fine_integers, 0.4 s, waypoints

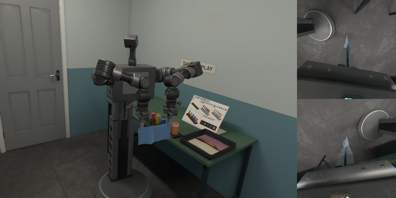R 488 -120 1081, 0 0 -100, -100 2 0, 2. L 492 89 1082, 0 0 -100, 100 -3 0, 3. Base. Camera 1520 -680 1636, -83 48 -30, 48 87 7
48831,-11967,108132,-21969,22455,-43,245,49218,8863,108168,22509,21890,56,275,0,0,0

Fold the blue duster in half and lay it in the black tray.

48916,-11999,108091,-21949,22487,-29,0,49302,8878,108125,22522,21896,60,497,12468,19,31
